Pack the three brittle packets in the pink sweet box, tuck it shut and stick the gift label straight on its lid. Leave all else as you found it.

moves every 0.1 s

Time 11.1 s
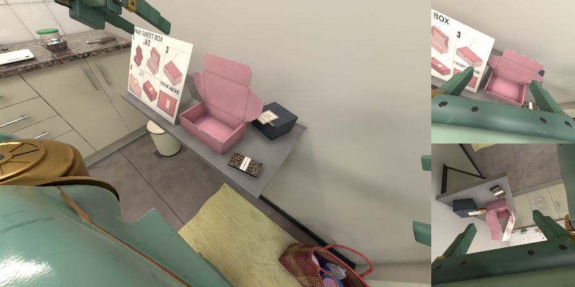C550 R563544264448568552428498431110e621562199 L465519345549557566584490447110e380526288 E538549

R500501499 L500501499
R500500499 L499500499
R499496499e501490496 L499497499e499493497
R499492499e501482492 L499492499e498486495
R499487499e500478490 L498487498e498481496
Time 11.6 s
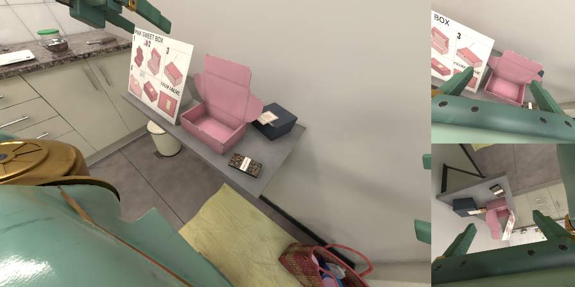C550 R563544264448568552428498431110e622560197 L466519345549557566584490447110e380524287 E538549

R499484499e498475490 L498484498e497478497
R500481499e497471489 L499481499e497475497
R500477499501500499500e497469490 L499477499501500499500e498473498
R500474499e497467493 L500474499e499472500
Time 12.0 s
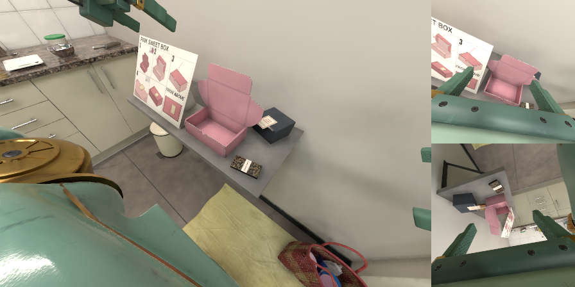C550 R566543268448568552428499431110e623558197 L468519348549557566584490447110e382523289 E538549

R499474499e497467494 L500474499e500472501
R500478499e497471494 L500478500e500474501
R500480499e497475494 L499481500e499477500
R500480500e496474495 L499480499e499477500
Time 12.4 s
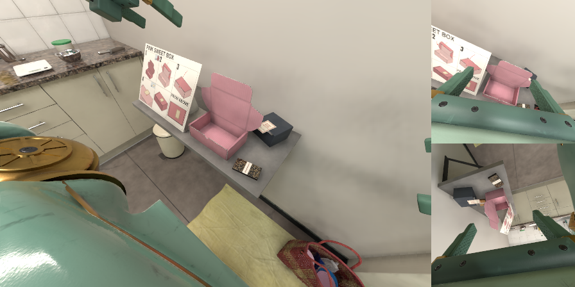C550 R568542271449568552428499431110e625555197 L471517352549557566584489447110e384521293 E538549

R499480500e496474495 L499479499e499476501
R500479499e496473494 L500479499e499474501
R500478499e496472494 L500479500e499474500
R500478500e497472495 L500479500e499474500
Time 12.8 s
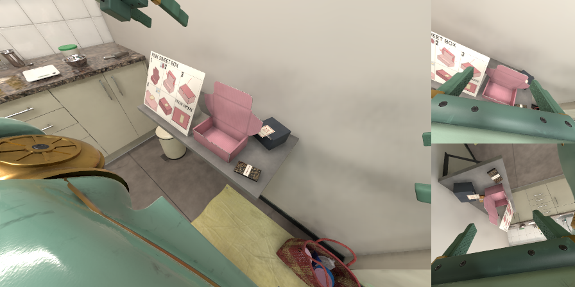C550 R571542274449568552428499431110e625553197 L473518354549557566584489447110e386519296 E538549

R500480500e497473496 L499479500e499475500
R500479500e497474496 L499480499e500476500
R500480500e497475496 L500480499500500500500e500476500
R500481500e497476496 L500481500e500477500
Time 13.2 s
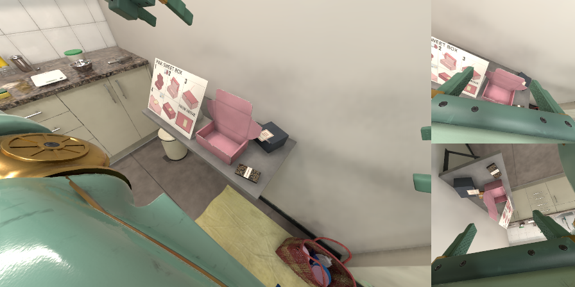C550 R573542277449568552428499431110e626552199 L476518358549557566584490447110e388520299 E538549

R500482499e497477496 L500482500e500478500
R500481499e497476497 L500482500e499477499
R500480500e497475497 L499480499e499476499
R500479500e497473497 L499479499e499474499
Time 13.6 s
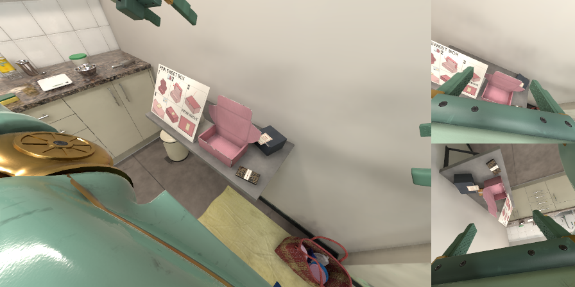C550 R575543279449568552428499431110e627552199 L477518360549557566584490447110e389519301 E538549

R500479500e497473497 L500479500e500473498
R500480500e498475498 L500480500e500474498
R501482500e498477498 L500482500e500477499
R500482500e498477498 L500482500e500477499
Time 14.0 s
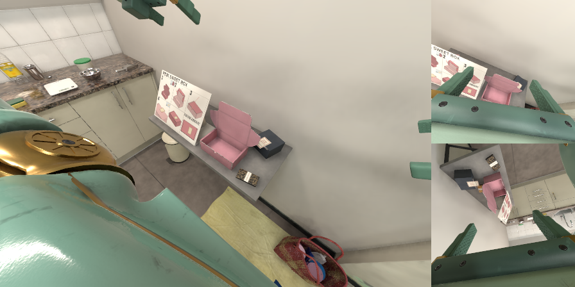C550 R577543281449568553428499431110e627550200 L479518362549557566584490447110e390518303 E538549

R500482500e498477498 L499482500e500476498
R500481499e498476498 L499481499e500475498
R500480499e498475498 L500480499e500474498
R500479500500500501500e498474498 L500480500e500473498
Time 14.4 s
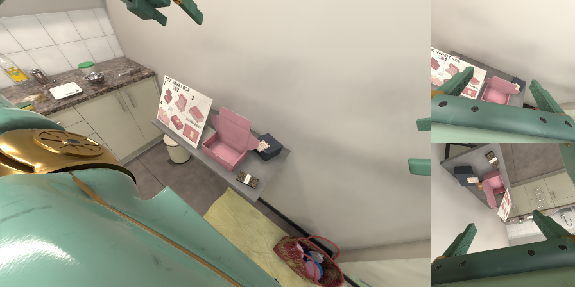C550 R578543283449568553428499431110e628550200 L481519364549557566584490447110e392517304 E538549

R500479500e498473498 L500480500e500473498
R500481500e498474498 L500481500e500474498
R500484500e499476497 L500484500499500500500e500476498
R500488500e499480498 L499488500e499480499
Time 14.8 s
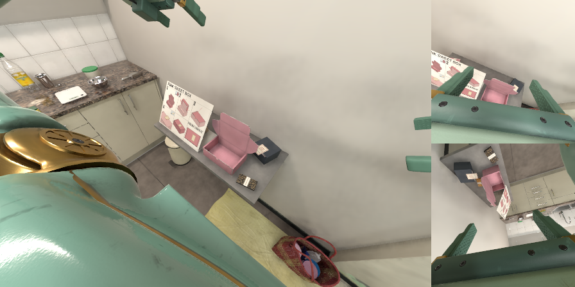C550 R579544285448568552428498431110e628549200 L482520366549557566584489447110e392516304 E538549

R500491500e499485499 L500491500e499485498
R500495500e500490500 L500495500e500490498
R500499499499500500500
hold
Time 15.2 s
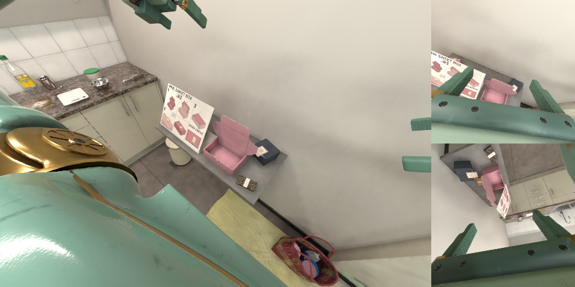C550 R580545285448568552428498431110e628549200 L482521366549557566584489447110e393516304 E538549

hold
R509511496498502509500 L504505504499504498500
R518522492495504519500 L509511509497509496500
R525529489494506527500 L514515512496512494500
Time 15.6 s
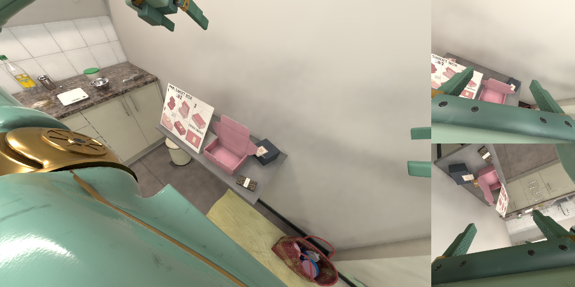C550 R583549284441562551427486433110e628554195 L484523368554557561580486442110e393520307 E538549

R527531487494508530500 L517517512496514493500
R527530486495511532500 L519520511496515492500
R525528487496514532500 L519522510497515491500
R525525489497518531500 L519524508498514491500
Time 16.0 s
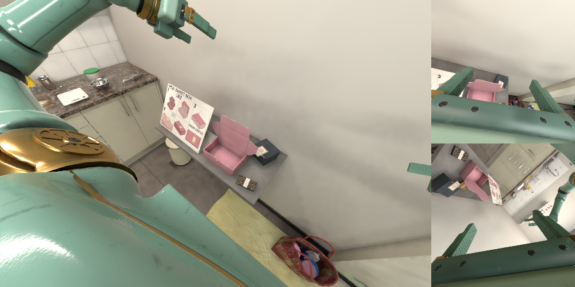C550 R593560279427539556432453445110e624566178 L491529373570554547566475429110e395531314 E538549

R524523492497520530500 L519525506499514491500
R523520496496522530500 L519526504500513491500
R521517500495524531500 L519527502500512491500
R519513503494524531500 L517528500501511491500
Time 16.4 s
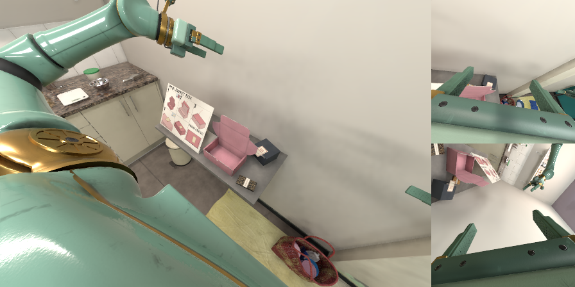C550 R605570276440509579450418471110e617573164 L500542376586543528545466417110e397536317 E538549

R518511505494524530500 L516528499503509491500
R517510507493524530500 L515528497503507491500
R515510507493523531500 L513528495504505491500
R515510507492523532500 L511527494505503491500
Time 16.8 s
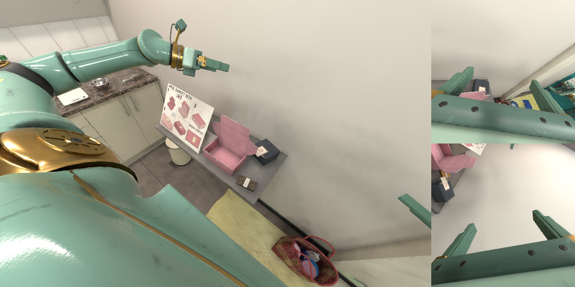C550 R612574279470498595486401493110e611576156 L507553375593530520530465411110e399540319 E538549

R514510507492522531495 L509526494505500493500
R513512505492522532500 L508525495505497494500
R513514504491521533500 L507524496505495496500
R513516502491521533500 L505524496505493498500
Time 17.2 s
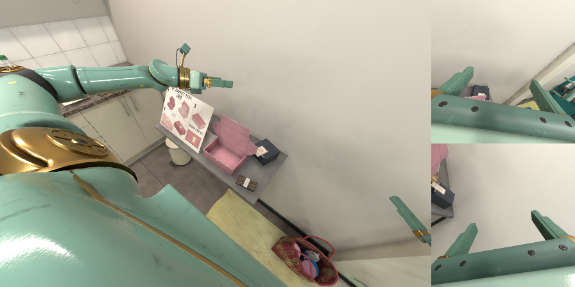C550 R618579281498502600527404502105e613572154 L510563373595521524530469410110e399543319 E538549

R512518500491521532495 L503525497505491501500
R510522498490521532500 L501527498504489504500
R509524496489520532497e506495505 L500528497504488506500e500510499
R508526495488520532500e506499511 L499528497503487509500e501511500
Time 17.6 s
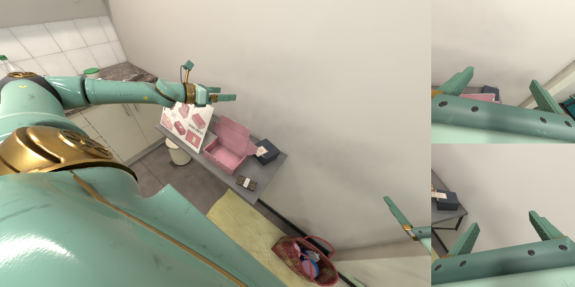C550 R623588281525525594573432499097e616569157 L512574372589522540545477414110e400547320 E538549

R506526494487520531497 L497529497501488512500e504510502
R505527494486520529500 L497526496499489513500
R504527494485519529497 L495527493498490515500
R504526493483519527500 L494525491496492516500
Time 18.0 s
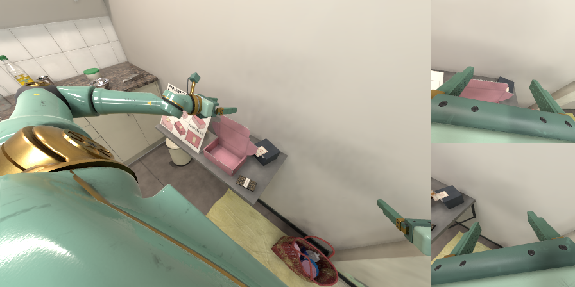C550 R625599278532555577593468484091e618572164 L511586370575538554562487423110e401552321 E538549

R504523492481518525500 L494523490495495517500
R506518493479517524500 L494521488494497518500
R508511495478515522500 L494518487493499517500
R511503496479512519500 L496514487493501515500
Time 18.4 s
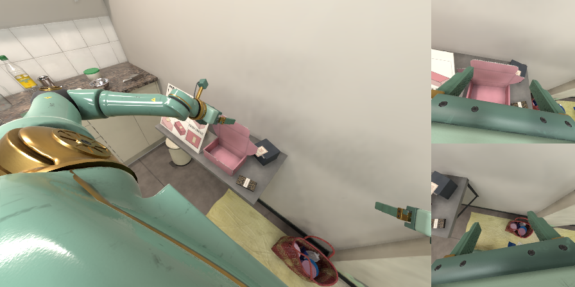C550 R627606276525581553594492467091e621573177 L509594366562557554568496427110e405555323 E538549

R511497496481509515500 L497510488494502512500
R507496497488505509500 L498506492496501507500
hold
R500501499 L499501499
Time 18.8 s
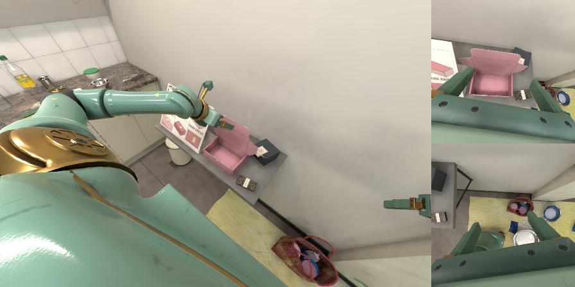C550 R631605274514594531591500458091e623569186 L508597362553569548567501426110e407557324 E538549

hold
hold
hold
L500502501
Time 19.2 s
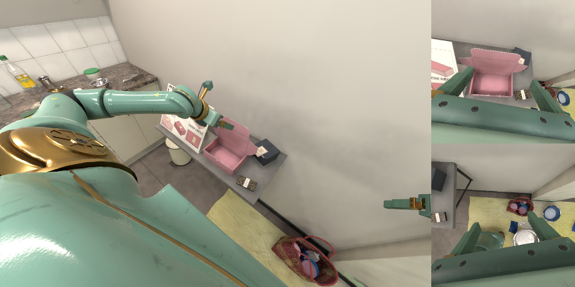C550 R631605274514594531591500458091e623569187 L508597362553569548567500426110e407556324 E538549

R500502500
hold
hold
hold
B501500502
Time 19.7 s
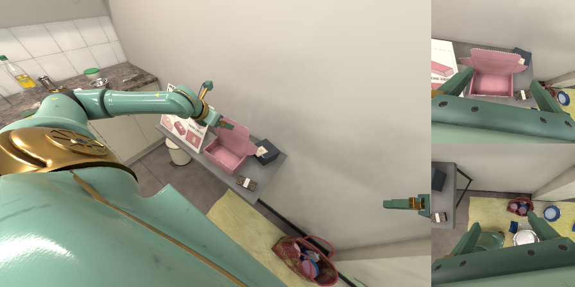C550 R631605275514594531591500458091e623570187 L508597362553569548567500426110e407557324 E538549

B503500509
B506500519
B509500529
B512500538
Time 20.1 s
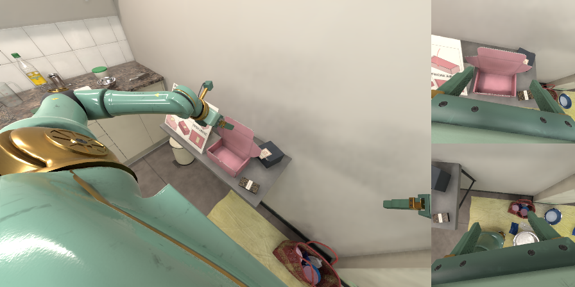C550 R631605275514594531591500458091e623570187 L508597362553569548567500426110e407557325 E538549

B515500548
B517500556
B519500563
B521500569
